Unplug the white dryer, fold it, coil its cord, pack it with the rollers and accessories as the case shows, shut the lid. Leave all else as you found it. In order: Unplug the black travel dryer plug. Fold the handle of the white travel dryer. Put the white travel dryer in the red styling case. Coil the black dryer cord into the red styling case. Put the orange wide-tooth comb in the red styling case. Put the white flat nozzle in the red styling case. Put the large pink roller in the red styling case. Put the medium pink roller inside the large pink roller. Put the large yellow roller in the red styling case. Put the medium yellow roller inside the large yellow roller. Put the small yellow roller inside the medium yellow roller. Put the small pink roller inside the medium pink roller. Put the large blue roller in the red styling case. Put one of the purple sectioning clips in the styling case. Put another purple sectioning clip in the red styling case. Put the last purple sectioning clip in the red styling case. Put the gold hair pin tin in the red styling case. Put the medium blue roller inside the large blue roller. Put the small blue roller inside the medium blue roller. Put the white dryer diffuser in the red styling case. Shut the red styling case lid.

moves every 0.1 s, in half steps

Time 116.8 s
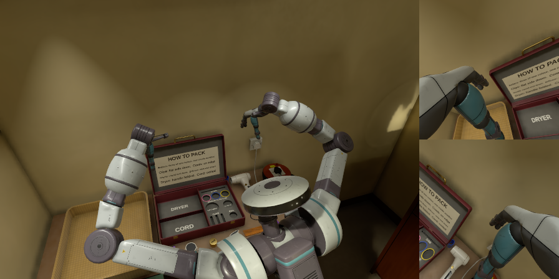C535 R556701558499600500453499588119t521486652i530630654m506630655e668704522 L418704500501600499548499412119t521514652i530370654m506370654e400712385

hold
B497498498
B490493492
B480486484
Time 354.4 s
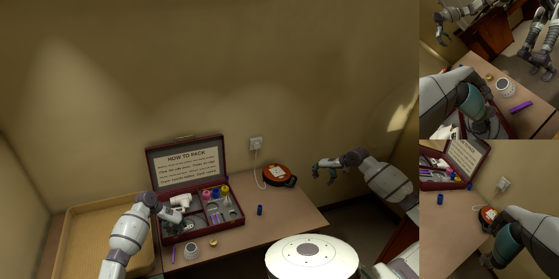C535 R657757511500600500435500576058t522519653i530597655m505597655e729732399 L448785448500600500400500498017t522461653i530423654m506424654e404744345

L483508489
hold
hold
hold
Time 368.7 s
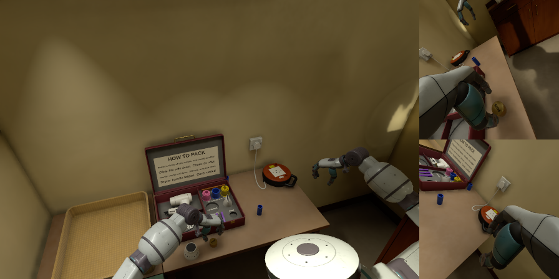C535 R657758511500600500435500576058t522519653i530597655m505597655e729732399 L498795450500600499414500449058t521481653i530403654m506403654e406749351

L506566492e500516491
L504558496
L501540498
L500522500
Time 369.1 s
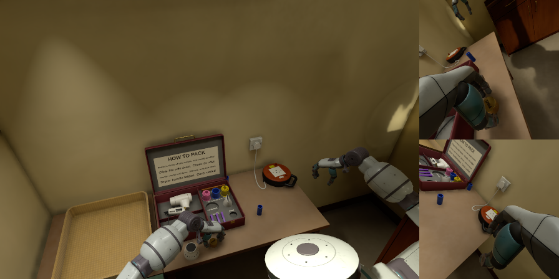C535 R657758511501600500435500576058t522519653i530597655m505597655e729732399 L499806449500600499414500449058t521481653i530403654m506403654e406752350

hold
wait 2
Lt500494500i500503500m500503500
Lt500493500i500504500m500505500
Li500504500
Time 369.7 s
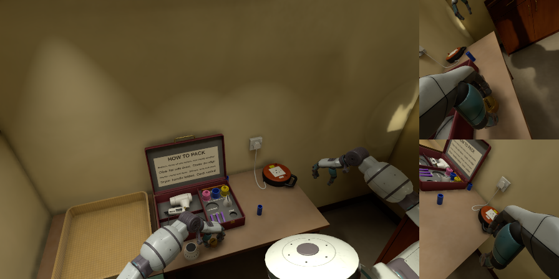C535 R657758511501600500435500576058t522519653i530597655m505597655e729732399 L499806449500600499414500449052t522477653i530405654m506405654e406752349

Lt500495500i500504500m500505500
Li500504500m500505500
Lt500497500i500504500
Lt500497500i500504500m500505500
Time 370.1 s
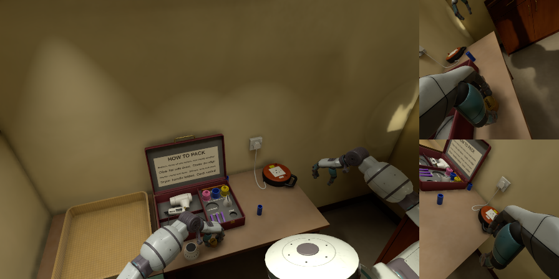C535 R657758511501600500435500576058t522519653i530597655m505597655e729732399 L499806449500600499414500449042t522473653i530410654m506411654e406752349

Lt500496500i500504500m500505500
Lt500496500i500504500
Lt500501500m500501500
Lt500498499i500499500
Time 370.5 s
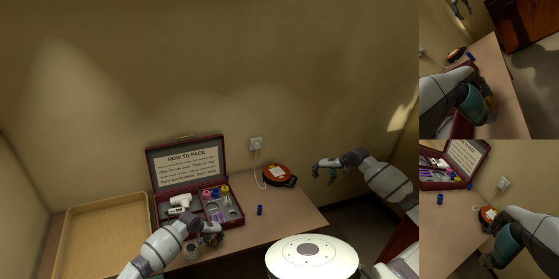C535 R657757511501600500435500576058t522519653i530597655m505597655e729732399 L499806449500600499414500449036t522471654i530413654m506415655e406752349

Lt500494499i500501500m500502500
Lt500489498i500504499m500503499
Lt500489498i499506499
L500488500i499507499m500505499
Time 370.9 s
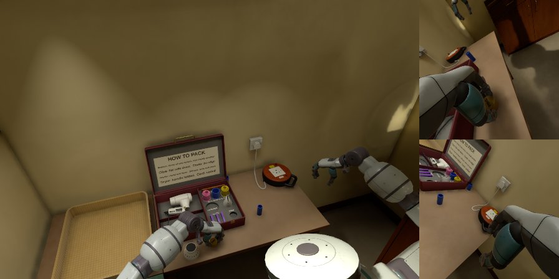C535 R657757511501600500435500576058t522519653i530597655m505597655e729732399 L499806449500600499414500449035t522469653i530413654m506414655e406752349

L500464500
L504434504500498500500i500506499
L508408511500494500500t500494499i500504499m500503499
L521400526499484502500e507462539
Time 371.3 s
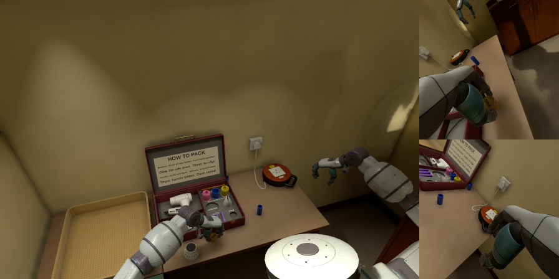C535 R657757511501600500435500576058t522519653i530597655m505597655e729732399 L499794450500600500415500448034t522469653i530414654m506415655e406749351

L536402549499472502500t500493499e514458561
L552424571500460500500t501491498e526468582
L565458589501450498500t501490498i500505499m500504498e537480597
L570494598500446500500
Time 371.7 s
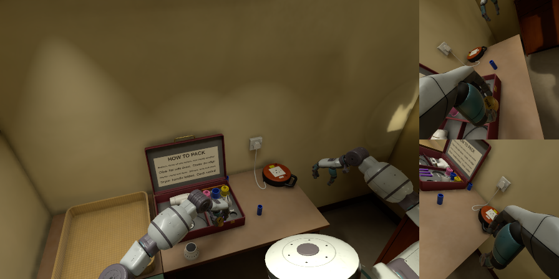C535 R657758511501600500435500576058t522519653i530597655m505597655e729732399 L510778463500600499433499426034t522469653i530414654m506415655e411742368

L571520600502444501500i500506499
L567540594503446499500
L561554584503452499500
L546558568504462502500e553524569
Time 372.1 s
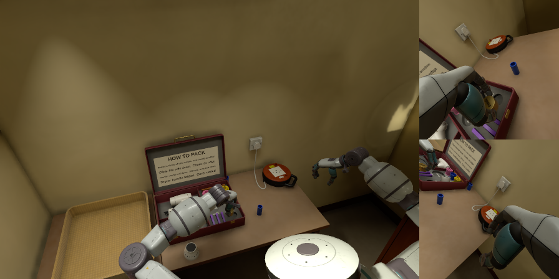C535 R657758511501600500435500576058t522519653i530597655m505597655e729732399 L523783481501600498462498408034t522469653i530414654m506415654e425745389

L533556546504474502500e539522547
L519540525504484502500e523518525
L506522510
hold
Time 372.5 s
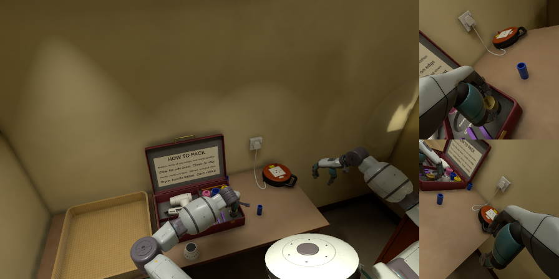C535 R657758512501600500435500576058t522519653i530597655m505597655e729732399 L529793490500600499479499402034t522469653i530414654m506415654e431748396

Lt500493499i500503500m500503500
hold
L500502500i500504499
hold
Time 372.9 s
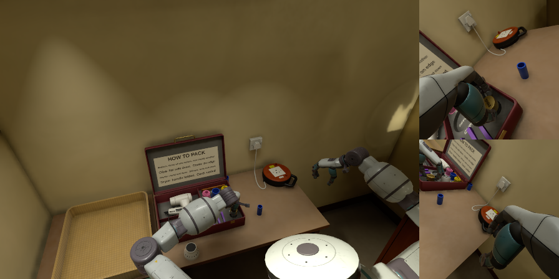C535 R657758511501600500435500576058t522519653i530597655m505597655e729732399 L529793490500600500479500402035t522469653i530413655m505415655e431748396

L500502500
hold
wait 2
L500502500
L500508500
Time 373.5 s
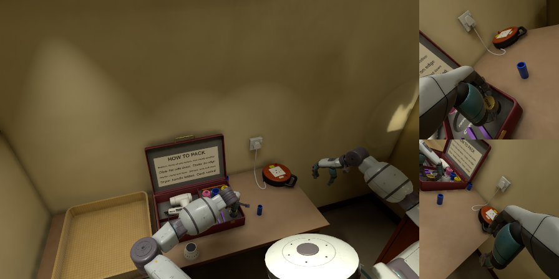C535 R657758511501600500435500576058t522519653i530597655m505597655e729732399 L529793490500600500479500402034t522469653i530414654m505415655e431748396

L500510500502500501500
L500512500504500502500
L500510500504500502500
L500512500
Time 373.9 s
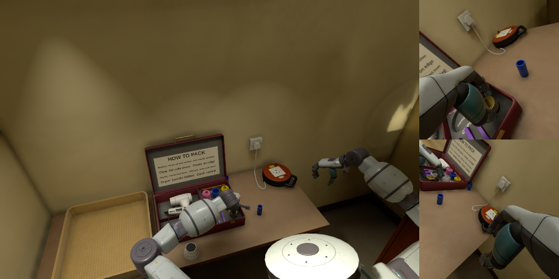C535 R657758511501600500435500576058t522519653i530597655m505597655e729732399 L529796490499600501478501402034t522469653i530414654m505415655e431750395

L499512502
L500512500
L500512500
L500512500
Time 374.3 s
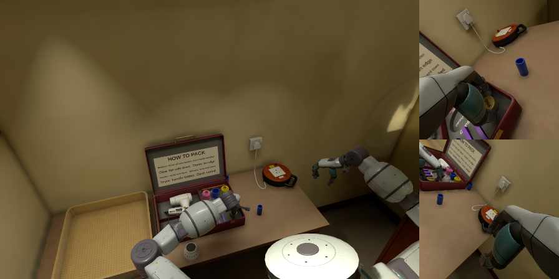C535 R657758511501600500435500576058t522519653i530597655m505597655e729732399 L529798490499600502479501402034t522469653i530414654m505415655e431751395

L498512499
L500510500
L500506500
L500500500t500492498i499504499m501504498
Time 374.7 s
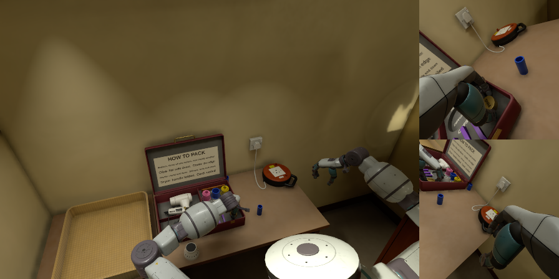C535 R657757511501600500435500576058t522519653i530597655m505597655e729732399 L529800490499600501479501402034t521469653i530414654m505415655e431752395

hold
hold
hold
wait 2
Lt500495499i500502499m500502499
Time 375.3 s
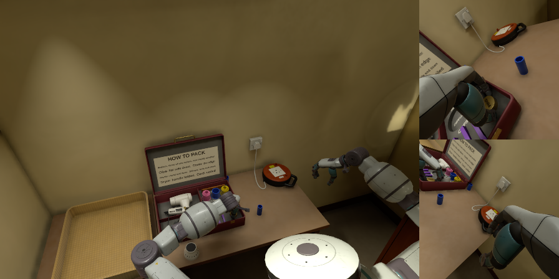C535 R657757511501600500435500576058t522519653i530597655m505597655e729732399 L529800490499600501479501402034t521469653i530414654m506415654e431752395

Lt500499500i500501500m500501500
Lt500501500i500499500m500499500
hold
Lt500501500i500499500m500499500
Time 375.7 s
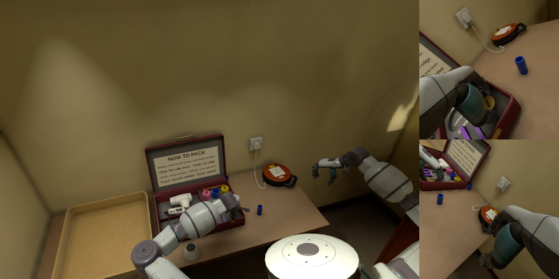C535 R657757511501600500435500576058t522519653i530597655m505597655e729732399 L529800490499600501479501402037t521471653i530413654m506414654e431752395

Lt500501500i500499500m500499500
Lt500504500i500495500m500496500
Lt500508500i500493500m500493500
Li500495500
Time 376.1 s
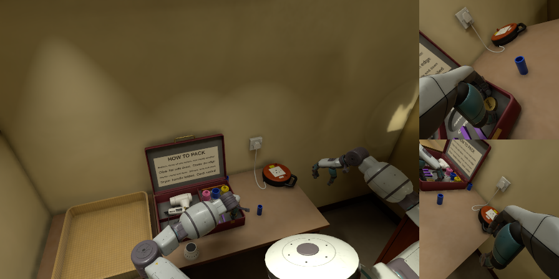C535 R657757511501600500435500576058t522519653i530597655m505597655e729732399 L529800490499600502479501402044t521474653i530408654m506410655e431752395

Lt500504500
hold
hold
L500490500
L500466500
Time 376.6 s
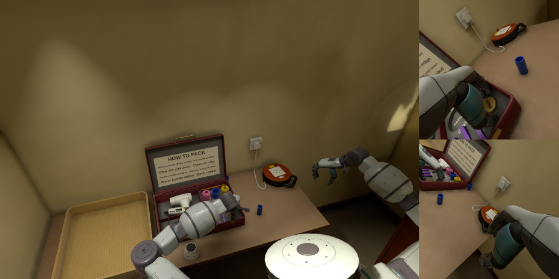C535 R657758511501600500435500576058t522519653i530597655m505597655e729732399 L529799490499600502479501402051t521478653i530406654m506406655e431752395

L504438506501498503500
L509418522502494505500e517456529
L519422547503482508500e542446555
L531448581507466517500
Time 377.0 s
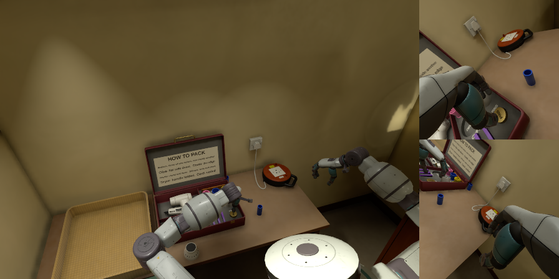C535 R656757511501600500435500576058t522519653i530597655m505597655e729732399 L531784495496600503485502401051t521478653i530406654m506406655e435744401

L542474608511454523500
L548488623513448527500e641466611
L543496624514446530500e653466601
L532500623514448530500e663474590
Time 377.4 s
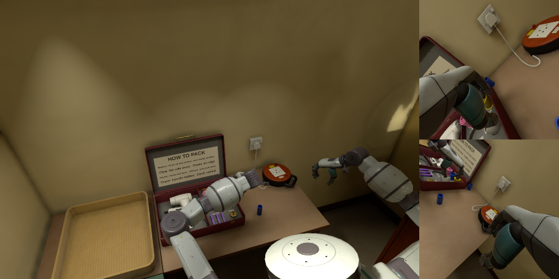C535 R657758512501600500435500576058t522519653i530597655m505597655e729732399 L539780519477597505520510402051t521478653i530406654m506406655e463736422

L521506623513452527500e659484571
L506512622513464520500e645494555
L495516618511476514500e629502538
L482522607508484511500e617510530
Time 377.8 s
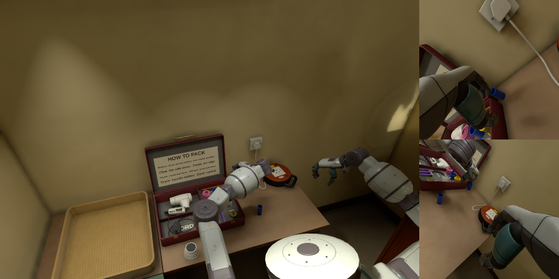C535 R657758511501600500435500576058t522519653i530597655m505597655e729732399 L541782545462592502544520412051t521478653i530406654m506406655e495734434

L476522597506486510500e614512517
L474524583507488508500e612516514
L478520570507492508500
L486514546506496505500
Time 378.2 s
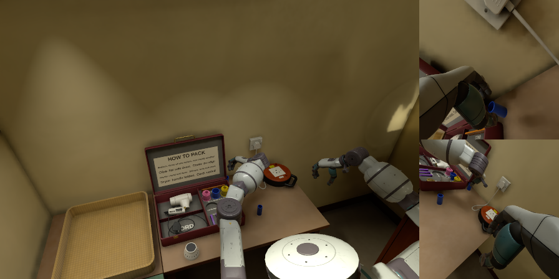C535 R657758511501600500435500576058t522519653i530597655m505597655e729732399 L536786563457590500551525418051t521478653i530406654m506406655e521737437

L494506521
L495502506504500502500
L497502501
hold
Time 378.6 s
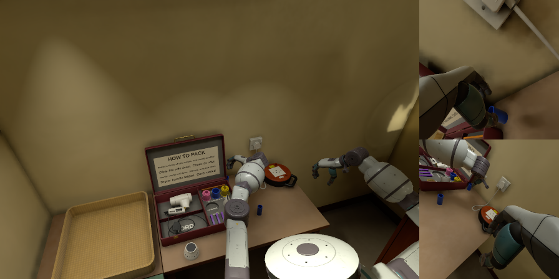C535 R656757511501600500435500576058t522519653i530597655m505597655e729732399 L535787566456590502552527419051t521478653i530406654m506406655e526738437

L498510499
L488522496502502501500
L477534493
L468542493500502500500
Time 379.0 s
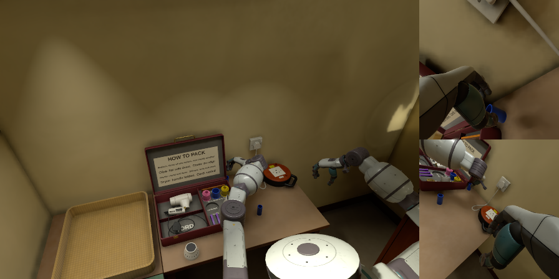C535 R657758511500600500435500576058t522519653i530597655m505597655e729732399 L533790565456590503551528418051t521478653i530406654m506406655e521740437

L468544493
L470544494
L474536494
L482526496
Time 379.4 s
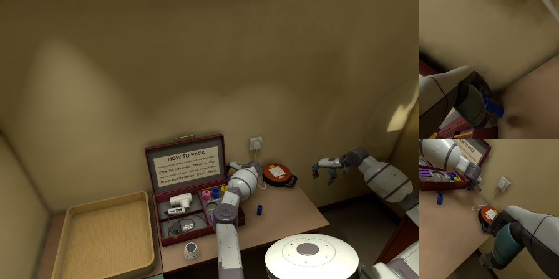C535 R657758511501600500435500576058t522519653i530597655m505597655e729732399 L527799564456590503550528418051t521478653i530406654m506406655e513745436

L487516498
hold
hold
hold
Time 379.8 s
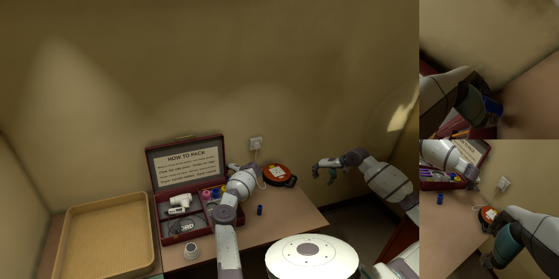C535 R657757511501600500435500576058t522519653i530597655m505597655e729732399 L525802563456590503550527418051t521478653i530406654m506406655e512746436

hold
hold
L500498500
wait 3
Lt500495500i500503500m500504500
